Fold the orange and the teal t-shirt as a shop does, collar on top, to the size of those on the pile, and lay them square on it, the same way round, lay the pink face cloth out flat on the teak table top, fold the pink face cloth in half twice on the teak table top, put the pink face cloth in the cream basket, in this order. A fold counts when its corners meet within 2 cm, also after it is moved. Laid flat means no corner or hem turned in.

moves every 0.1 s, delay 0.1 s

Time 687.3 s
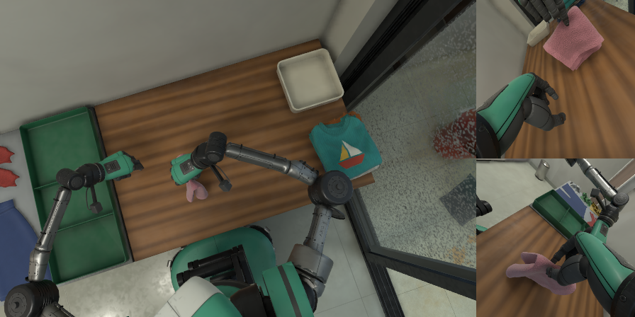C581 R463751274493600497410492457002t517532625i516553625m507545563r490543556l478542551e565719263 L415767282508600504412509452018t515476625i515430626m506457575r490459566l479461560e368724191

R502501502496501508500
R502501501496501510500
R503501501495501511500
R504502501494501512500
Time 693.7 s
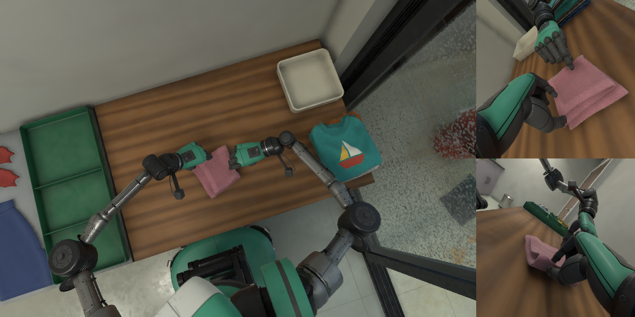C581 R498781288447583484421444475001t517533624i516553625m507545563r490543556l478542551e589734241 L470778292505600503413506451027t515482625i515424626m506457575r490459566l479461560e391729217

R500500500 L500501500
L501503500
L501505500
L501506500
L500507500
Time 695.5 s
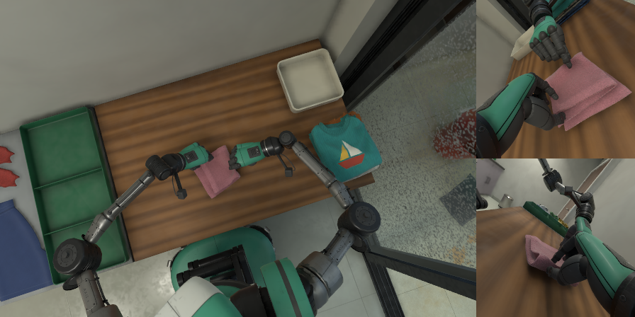C581 R498781288447583484421444475001t517533624i516553625m507545563r490543556l478542551e589734241 L472783293507600504413508451016t515475624i515431625m506457575r490459566l479461560e392732217

L502499501t501486497i501514497m500500497l501500497
L502500501501500499500m500500497r500500497
Lt501494499i501505499m500500497r500500497l501499498
Lt500499500i500501500m500500497l500500498
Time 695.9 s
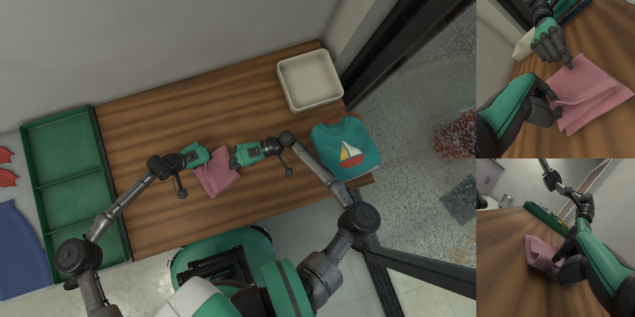C581 R498781288447583484421444475001t517533624i516553625m507545563r490543556l478542551e589734241 L473783293508600505413509451000t516462621i517444623m506457571r490459563l479461557e393732217

Lt500501501i500499501m500500497r500500497l500500498
Lt499503501i499498501m500500497r500500497l500500498
Li499497501r500499498
Lt499502501l500499500
Lt500502501m500500502r499499501l500500501
Lt500502501i500498501m500500503r500500503l500500502
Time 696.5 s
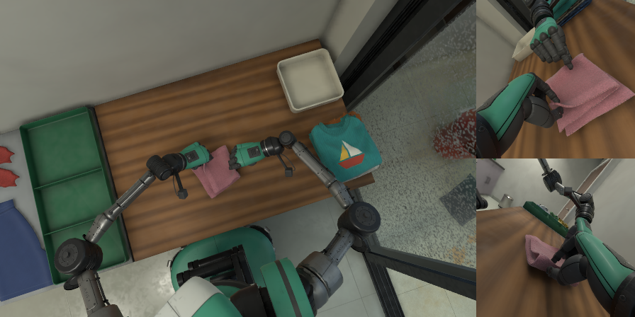C581 R498781288447583484421444475001t517533624i516553625m507545563r490543556l478542551e589734241 L473783293508600505413509451001t515465623i516442624m507456566r490459559l479460554e393732217

Lm500500503l500501502
Lm500500503r500501503l501501502
hold
Ll500500502
Lt500495499i500505499l500500501
L500499500t501490497i501509497m500500498r500499498l500499499
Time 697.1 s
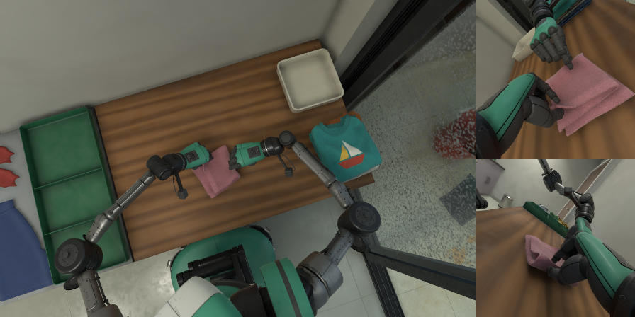C581 R498781288447583484421444475001t517533624i516553625m507545563r490543556l478542551e589734241 L473783293508600505413509451003t515467624i516440625m507457571r490460563l479461557e393732217

Lt501488496i502512496m500500497r500500497l501499498
Lt501491497m500500497r500500497l501499498
Lm500500497r500500497l500499498
Lm500500497l500500498
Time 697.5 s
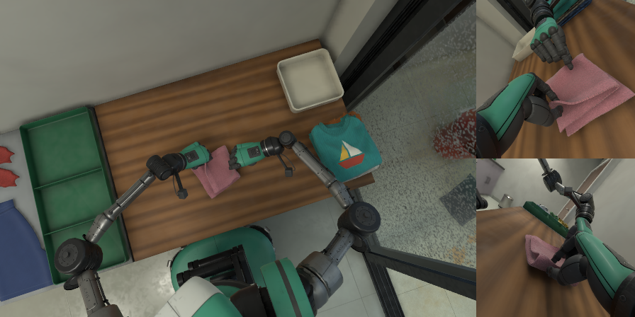C581 R498781288447583484421444475001t517533624i516553625m507545563r490543556l478542551e589734241 L473783293508600505413509451000t516461622i517445624m507456568r490459560l479460555e393732217

Lt500491497m500500497r500499497l500500498
Lm500500497l500499498
Li501509497m500499498l500499498
Lm500499498r499499499l500499498
hold
Lr500499499
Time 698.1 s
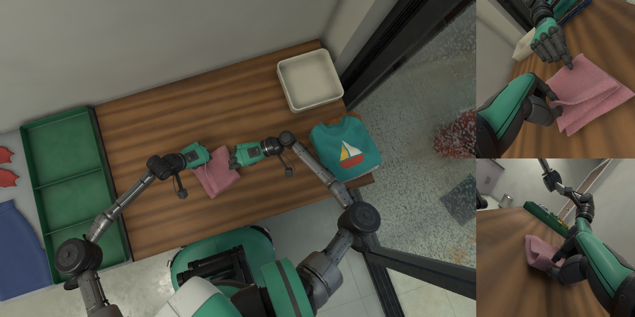C581 R498781288447583484421444475001t517533624i516553625m507545563r490543556l478542551e589734241 L473783293508600505413509451000t516461623i516446624m507455563r490458557l478458551e393732217

Lr500499499
Lt501490497
L500499499
L499497499501500498500
L498496498501500497500i502510497
L497495498502499496500
L497495497502499496500i502510496
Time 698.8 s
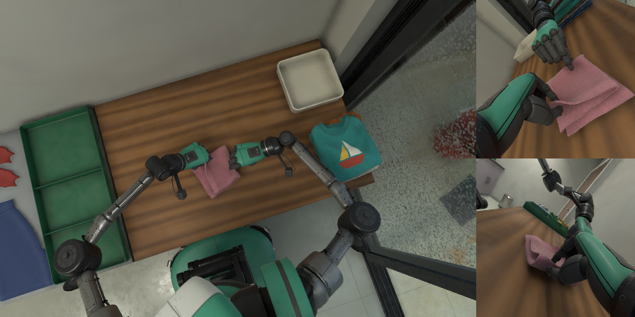C581 R498781288447583484421444475001t517533624i516553625m507545563r490543556l478542551e589734241 L473782293510599506414512451000t516461623i517445624m507455563r490457556l478458551e392733216

L496496496503498495500t500489496i501510496
L496498496503498495500
L495499496503499495500
L495499496503499495500
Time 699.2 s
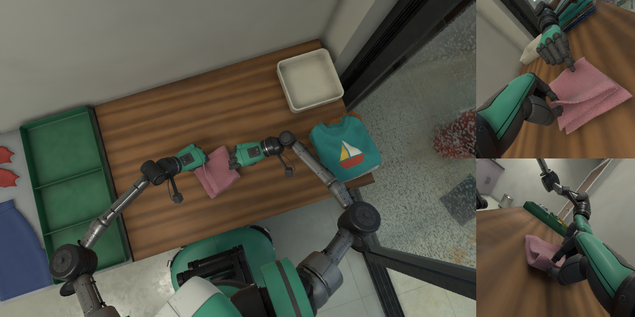C581 R498781288446583484421444475001t517533624i516553625m507545563r490543556l478542551e589734241 L471781292516598510416519450000t516461623i516446624m507455563r490457556l478458551e388734213

L495499495502499495500
L495499494502499496500
L495499495502499496500
L495500496502499497500
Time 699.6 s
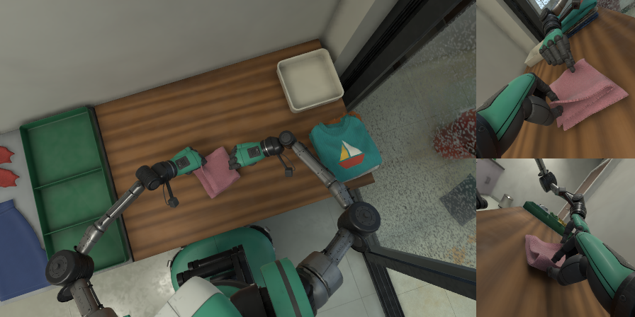C581 R498781288446583484421444475001t517533624i516553625m507545563r490543556l478542551e589734241 L470780290522597513418526450000t516461623i516446624m507455563r490457556l478458551e385736208

L496500496502499497500
L496500497
L498500498
hold
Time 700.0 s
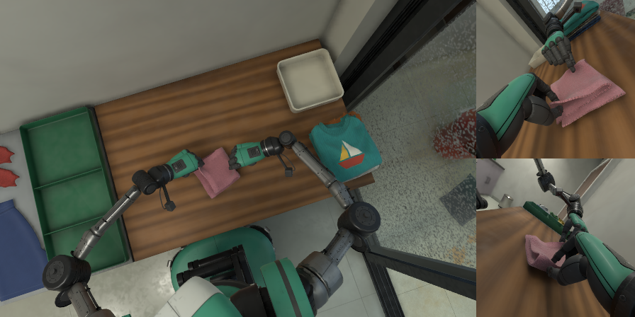C581 R498781288446583484421444475001t517533624i516553625m507545563r490543556l478542551e589734241 L468780289526595516419531449000t516461623i516446624m507455563r490457556l478458551e382738205

hold
L500501500498500502500
L500502500497500505500
L500504500495500508500
L500504500494500509500e505488513
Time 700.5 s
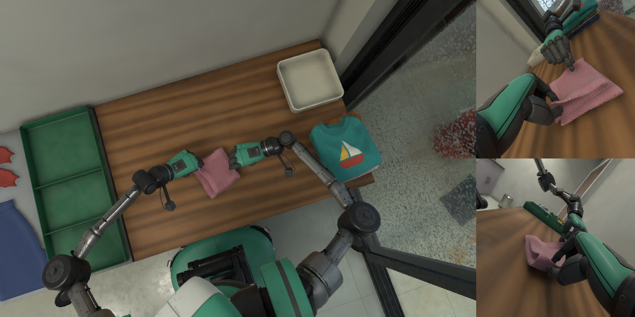C581 R498781288447583484421444475001t517533624i516553625m507545563r490543556l478542551e589734241 L468781289523596514419527449000t516461623i516446624m507455563r490457556l478458551e383737206

L500504501495500509500
L500503501496500507500
L500502500497500504500
L499500499499500502500
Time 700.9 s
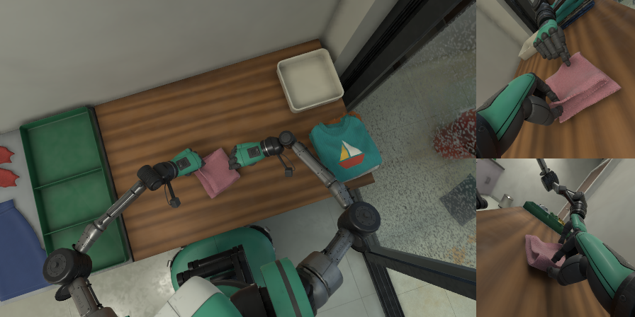C581 R498781288446583484421444475001t517533624i516554625m507545563r490543556l478542551e589734241 L467783289512599508416514447000t516461623i516446624m507455563r490457556l478458551e385733211

hold
hold
hold
hold
L499500499498500502500t501491497i502509497
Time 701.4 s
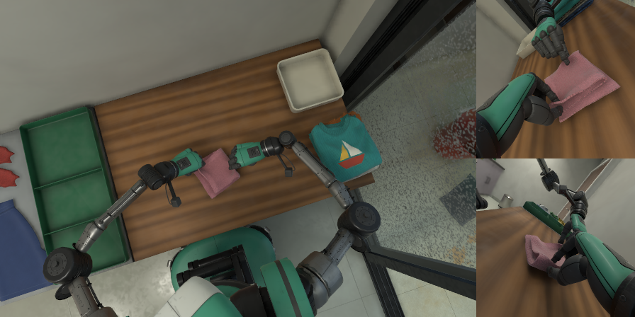C581 R498781288446583484421444475001t517533624i516554625m507545563r490543556l478542551e589734241 L467783288510599507416512447000t516461623i516446624m507455563r490457556l478458551e386733211

L497500498497500505500t500503500i500497500m500501504r500502502l500501501
L497499498497500505500t499519502i499480502r500502506l501502505
L497500498498500504500t499527501i498473501m499501509l501502508
L497500498498500503500i498475500r500501505
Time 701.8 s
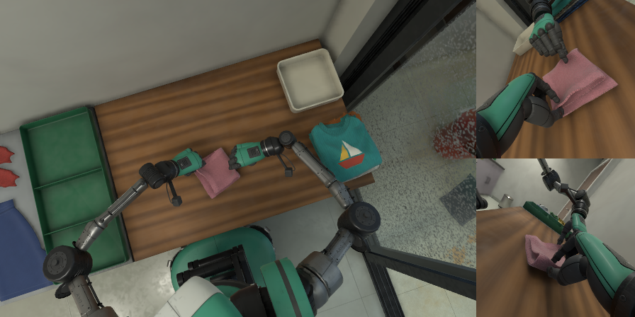C581 R498781288446583484421444475001t517533624i516554625m507545563r490543556l478542551e589734241 L466783288505600503416506447011t515471624i516434626m507456566r490459560l478460554e386731212

L498499498i500488499m500500506r500500502l500501504
L498499498499500502500r500500502
L497500498r500500502
L497500498499500501500i500501500r500500502
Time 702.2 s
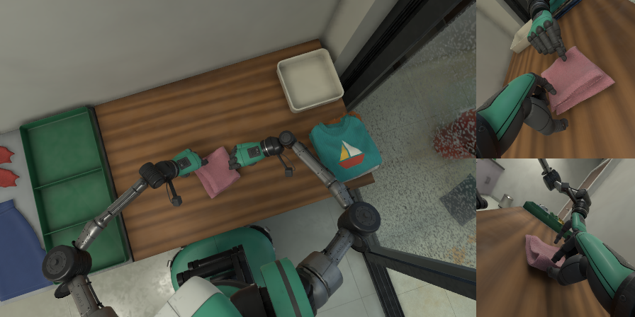C581 R498781288447583484421444475001t517533624i516554625m507545563r490543556l478542551e589734241 L465783287502600502416502446037t515489624i515417625m506457574r490459564l478461559e386730213

L497500498499500501500r500500502
L497499498
L497499498499500501500
L497500497
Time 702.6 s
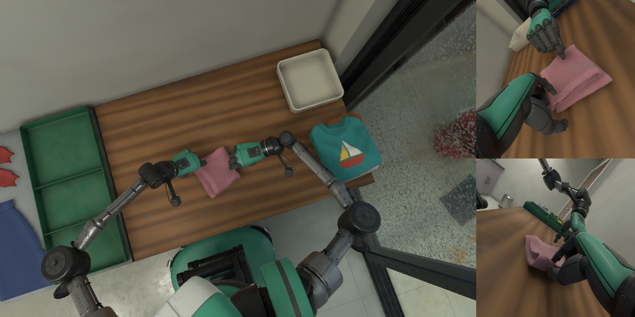C581 R498781288447583484421444475001t517533624i516554625m507545563r490543556l478542551e589734241 L464783286501600501416501446037t515489624i515417625m507457574r490460566l478461559e386730213

L498500498
L498500498500500501500
L498499498
L497499497
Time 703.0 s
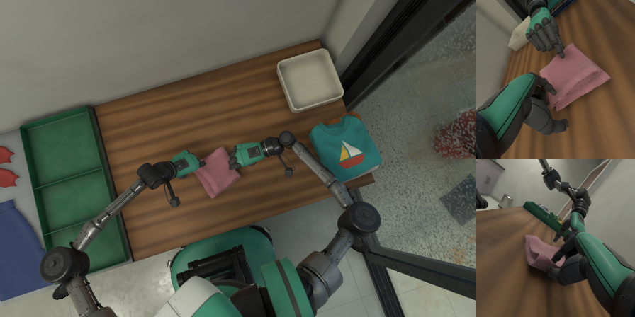C581 R498781288447583484421444475001t517533624i516554625m507545563r490543556l478542551e589734241 L463783286500600500416500446037t515489624i515417625m507457574r490460566l478461559e385729212

L497500498
L497500498499500500500
hold
L499499499500500501500
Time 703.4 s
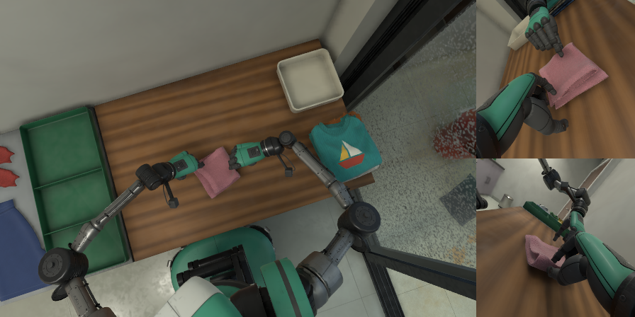C581 R498781288447583484421444475001t517533624i516554625m507545563r490543556l478542551e589734241 L462783285500600499416499446037t515489624i515417625m507457574r490460566l478461559e384729211

L500499500500500501500i499501500
hold
L500500500i500501500
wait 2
L500497500
